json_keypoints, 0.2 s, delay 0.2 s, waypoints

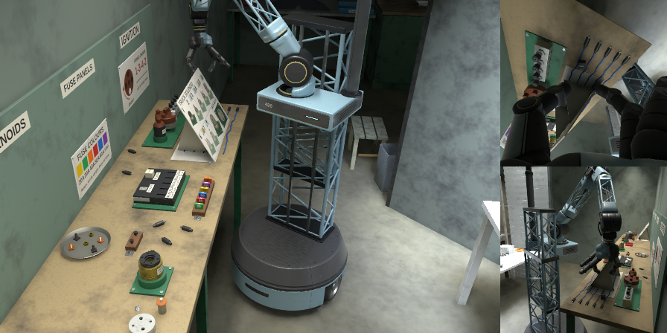R 9 -554 221, 19 22 -96, -75 66 0, 44, tips 0 -35 176, 30 124 158, 0 32 178, -30 124 158. Camera 1707 895 1003, -71 -48 -52, -57 82 2
{"arm": {"points": [-13.3, -580.2, 335.6, 33.4, -575.0, 220.6, -14.9, -532.8, 220.8], "thumb": [0.0, -35.0, 176.0], "index": [30.3, 124.1, 157.6], "middle": [0.0, 32.5, 177.8], "ring": [-30.3, 124.1, 157.6]}}

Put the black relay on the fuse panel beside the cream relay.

{"arm": {"points": [14.2, -554.8, 248.6, 59.9, -549.9, 133.1, 10.9, -508.3, 133.4], "thumb": [0.0, -35.4, 176.3], "index": [30.3, 124.7, 157.3], "middle": [0.0, 31.9, 177.7], "ring": [-30.3, 124.7, 157.3]}}
